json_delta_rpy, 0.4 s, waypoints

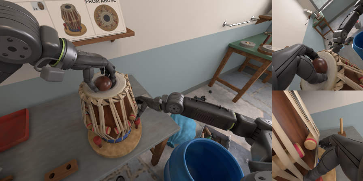R 466 -85 848, -11 81 -57, 99 14 1, 81, tips 13 -11 103, 18 89 104, 3 90 105, -10 90 102, -24 88 85. L 413 7 1071, 7 -12 -99, -50 86 -14, 43, tips 13 -11 104, 17 -65 105, 4 -68 105, -11 -62 102, -23 -61 92. Base. Head -14 43. Camera 133 -21 1290, 71 -18 -68, -24 -97 0

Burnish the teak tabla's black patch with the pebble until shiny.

{"right": {"position": {"x": 0.0, "y": 0.3, "z": 0.1}, "thumb": {"thumb_x": 0.1, "thumb_y": 0.1, "thumb_z": 0.0}, "index": {"index_x": -0.3, "index_y": -0.1, "index_z": 0.1}, "middle": {"middle_x": 0.0, "middle_y": -0.2, "middle_z": 0.2}, "ring": {"ring_x": 0.1, "ring_y": 0.0, "ring_z": 0.0}, "little": {"little_x": -0.1, "little_y": -0.5, "little_z": 0.5}}, "left": {"position": {"x": 0.4, "y": 0.4, "z": -1.6}, "rotation": {"roll": 0.0, "pitch": 0.1, "yaw": 0.0}, "grip": 0.71, "thumb": {"thumb_x": 0.2, "thumb_y": 8.1, "thumb_z": 0.0}, "index": {"index_x": -0.5, "index_y": -8.1, "index_z": 0.1}, "middle": {"middle_x": -0.1, "middle_y": -7.4, "middle_z": 0.0}, "ring": {"ring_x": -0.1, "ring_y": -9.5, "ring_z": 0.0}, "little": {"little_x": -0.1, "little_y": -11.6, "little_z": 0.0}}, "base": {"forward": 0.0, "left": 0.1, "turn_left": 0.0}}
